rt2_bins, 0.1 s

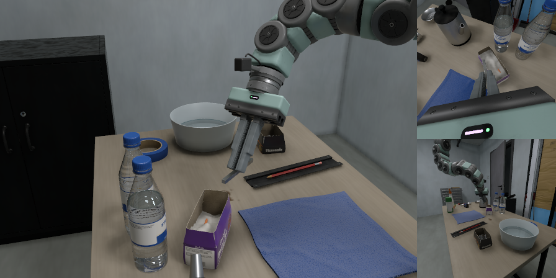R 210 262 917, -41 45 -79, 74 68 0, 7. Base. Camera -414 472 1284, 88 -22 -43, -24 -97 -1

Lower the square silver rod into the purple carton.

0 122 134 124 126 127 142 255 128 128 128
